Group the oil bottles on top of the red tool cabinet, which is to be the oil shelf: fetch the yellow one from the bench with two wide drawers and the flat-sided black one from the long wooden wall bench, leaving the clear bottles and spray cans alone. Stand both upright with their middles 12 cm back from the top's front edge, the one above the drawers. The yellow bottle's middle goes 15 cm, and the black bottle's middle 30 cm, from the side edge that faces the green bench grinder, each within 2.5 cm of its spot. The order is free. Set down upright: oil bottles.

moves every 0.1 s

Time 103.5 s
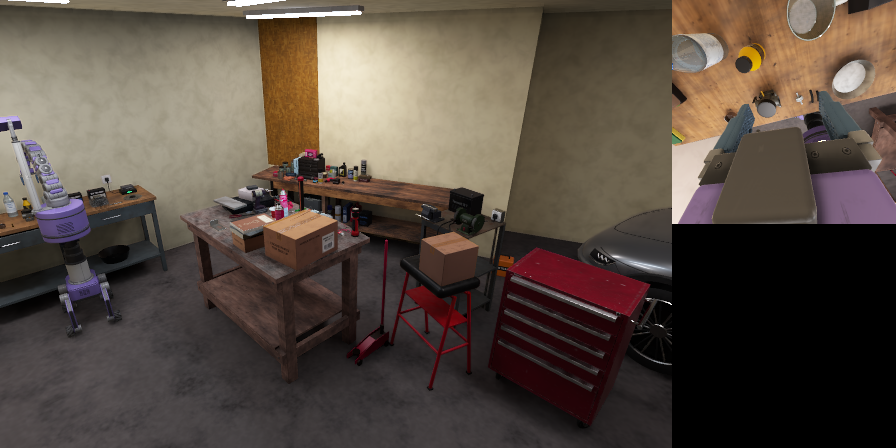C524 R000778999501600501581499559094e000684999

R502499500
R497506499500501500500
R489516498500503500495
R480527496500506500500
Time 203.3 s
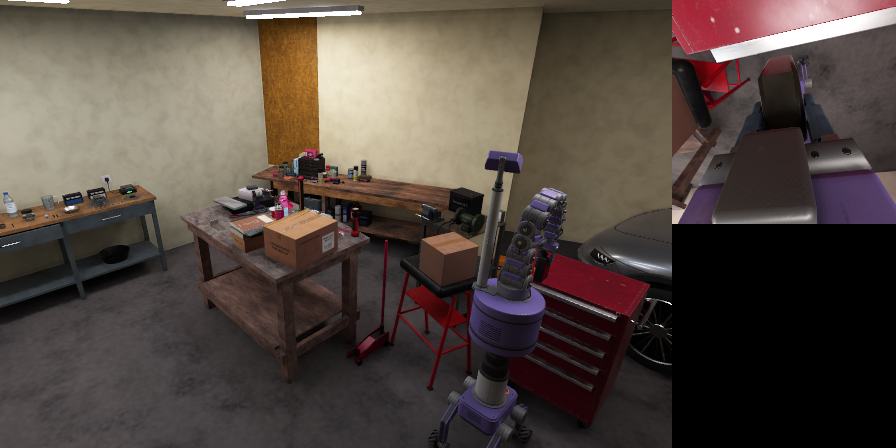C524 R797789756500600500568500427055e773678726

B532480499
B529481499
B527483500
B524485500
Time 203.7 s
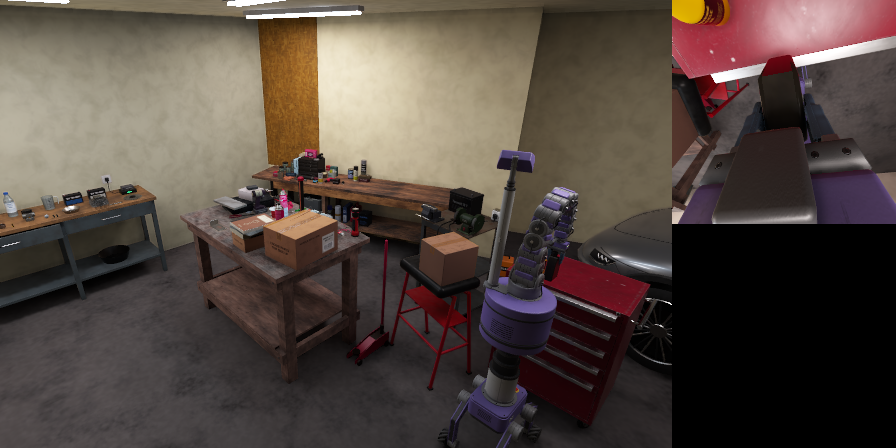C524 R813789758500600500568500426055e789678729

B521487500
B518488499
B516490499
B513492500
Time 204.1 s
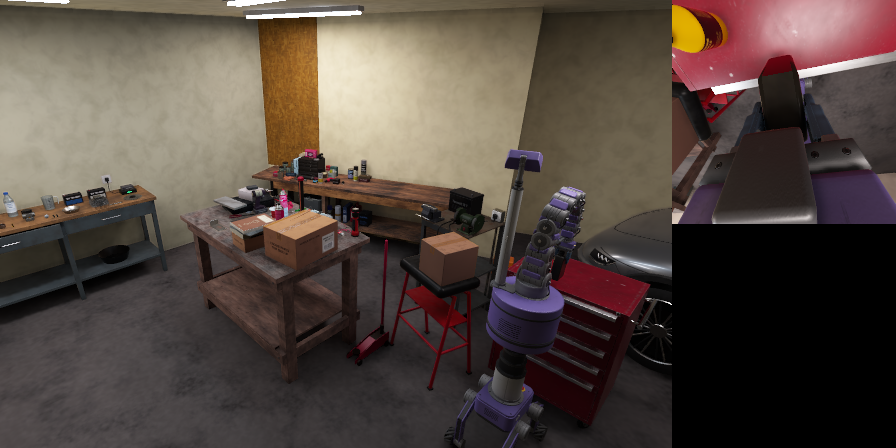C524 R823789760500600500568500426055e798678731

B510493500
B507495500
B504497500
hold
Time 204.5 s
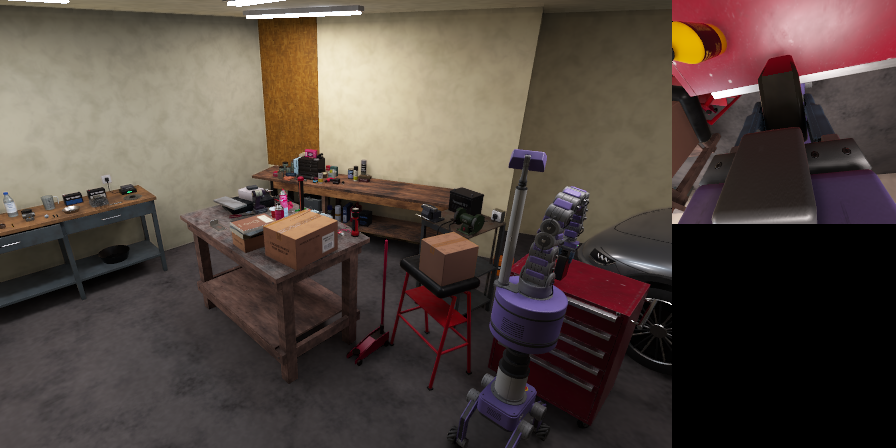C524 R827789760500600500568500426055e802678731

hold
R509501508
R521506518
R532513527
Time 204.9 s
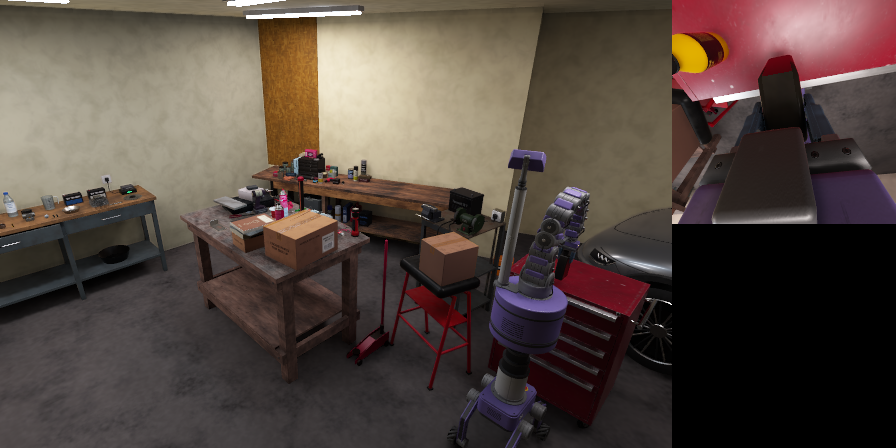C524 R831791764500600500568500426055e807681735

R535517528
R530522524
R521525517
R511521508
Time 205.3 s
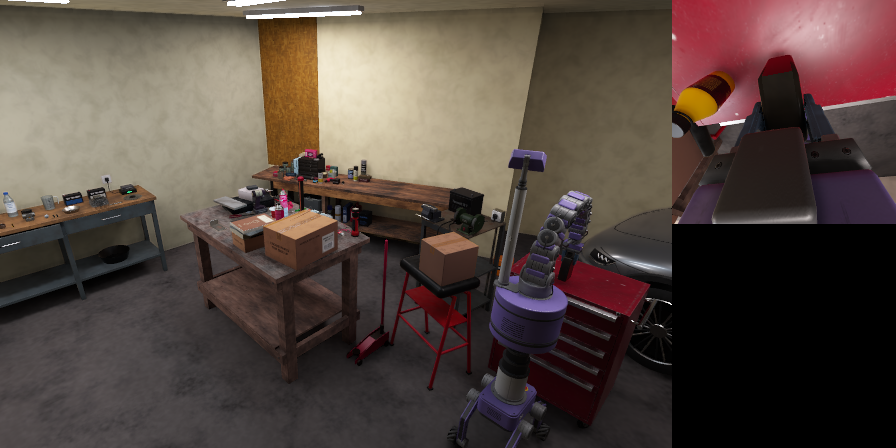C524 R843799774500600500568500426055e818691746

R503515501
R499506498
hold
R499500499
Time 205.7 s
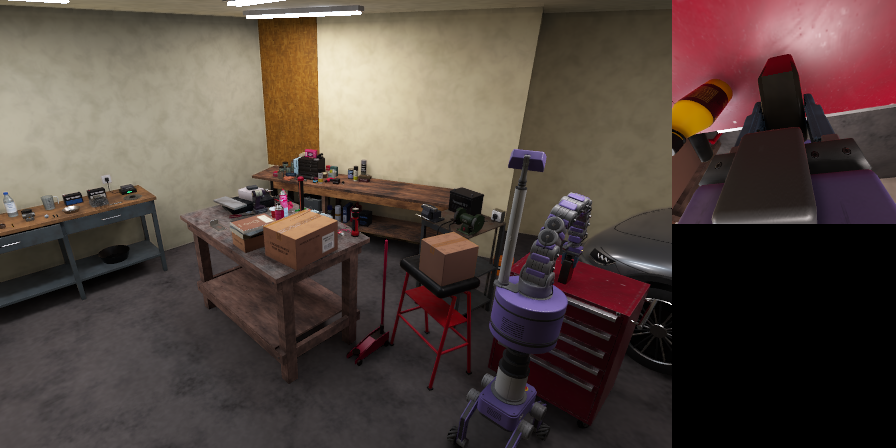C524 R845805775500600500568499427055e820694748

hold
R499501499500499500520
hold
hold
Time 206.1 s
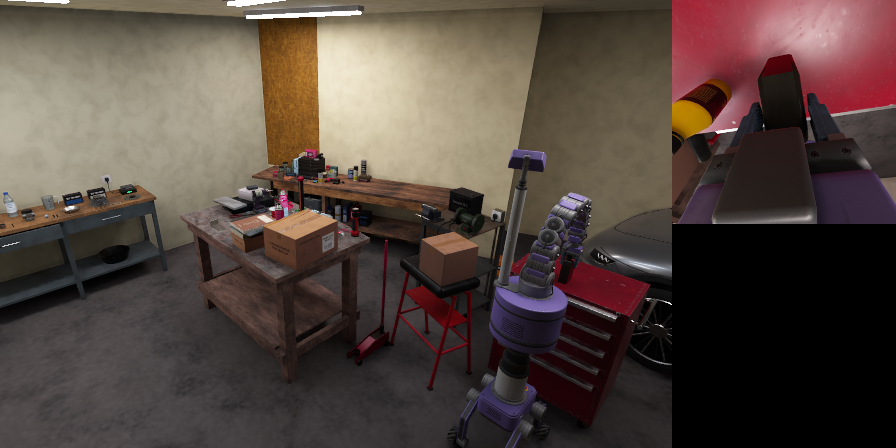C524 R845806776501600499568499427064e820695748

hold
R500497499501501500505
R500487499
R499474498500500500507
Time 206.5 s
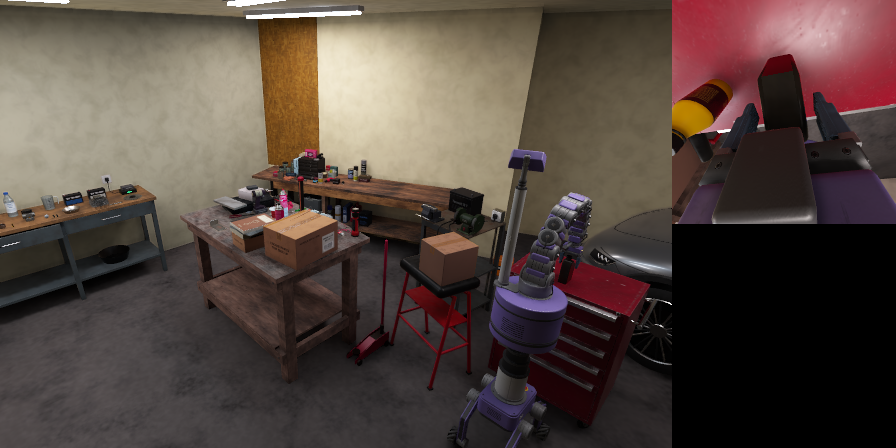C524 R845804776500600500568500427080e820693747

R499462498
R497455498500500501507
R493453494
R487456487
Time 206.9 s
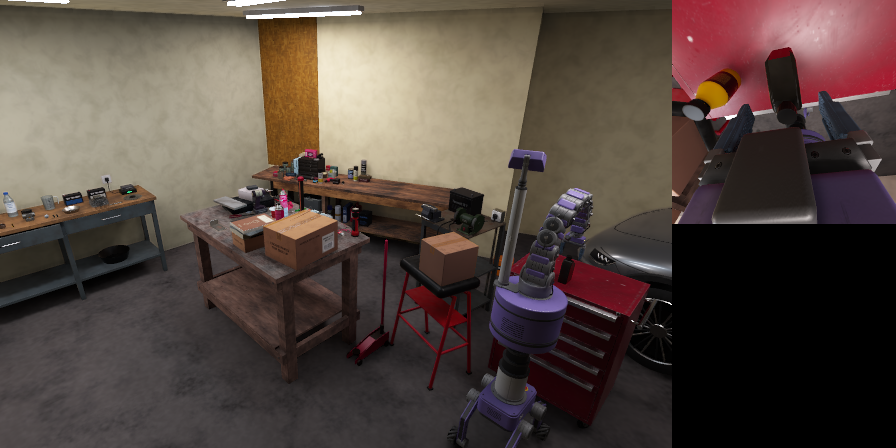C524 R843786775500600500568500426094e814682741

R478465478
R472476472
R473485473
R478491478
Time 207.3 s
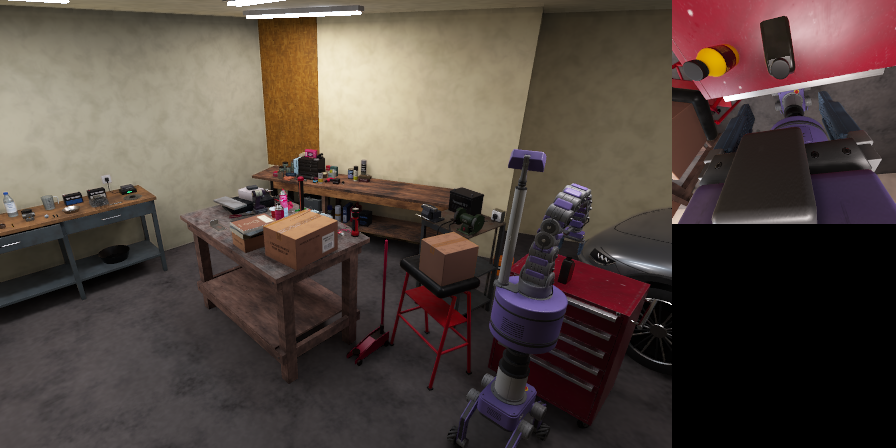C524 R833775765501600501568500426094e803673730

R487495488
hold
hold
hold
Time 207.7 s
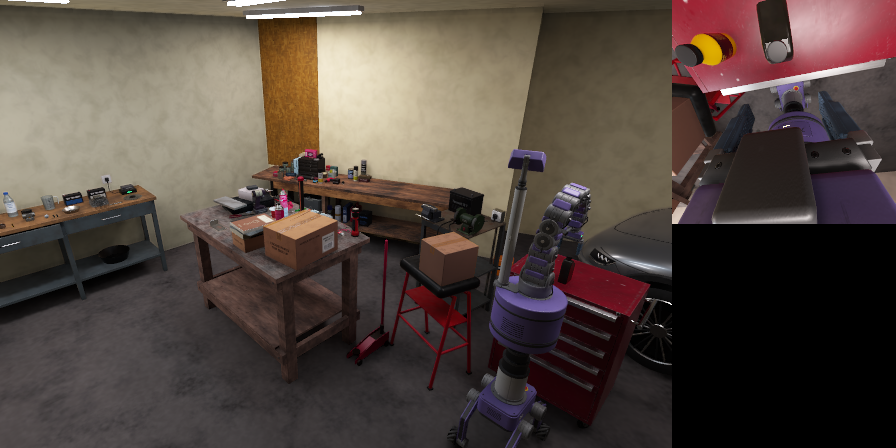C524 R830774762500600500568500426094e800672728

R499499498
hold
R500499498
R500499497
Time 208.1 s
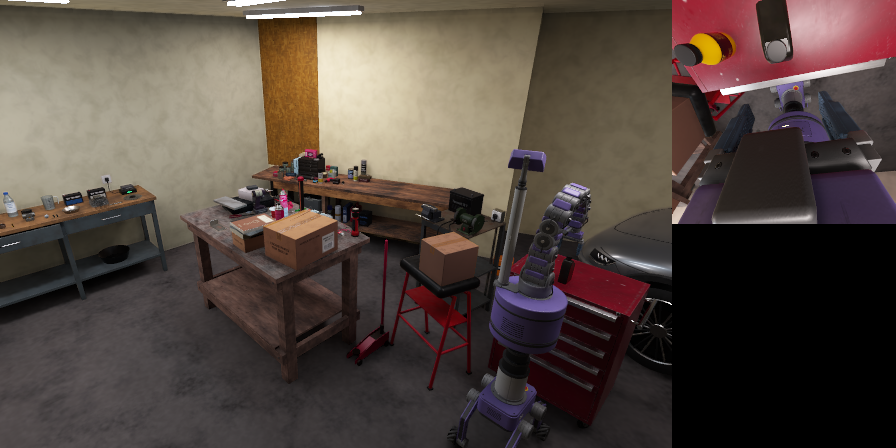C524 R830775762500600500568500426094e800672728

hold
hold
hold
hold
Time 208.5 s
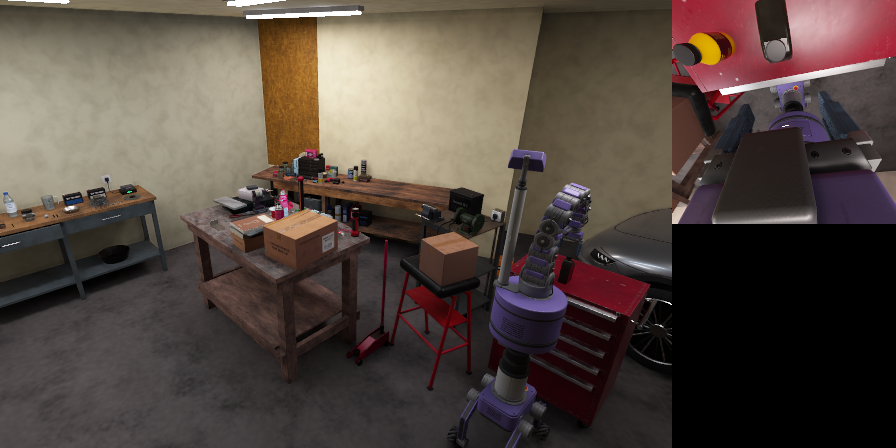C524 R830775761500600500568500426094e800672728

hold
hold
hold
hold
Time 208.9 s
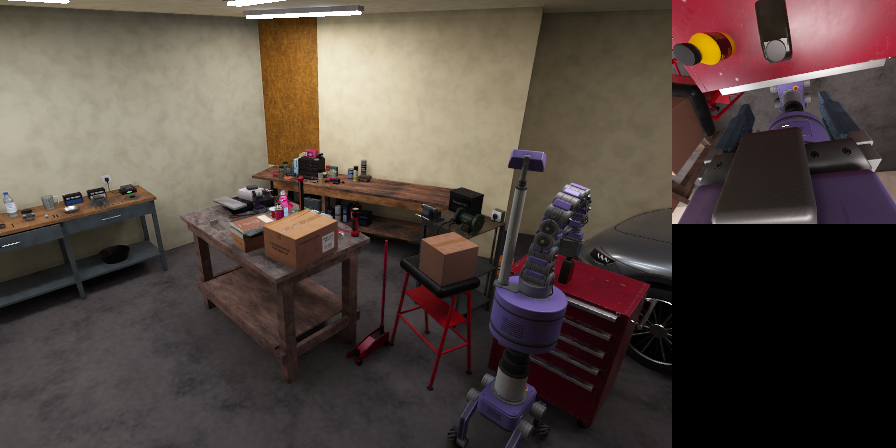C524 R830775761500600500568500426094e800672728

done
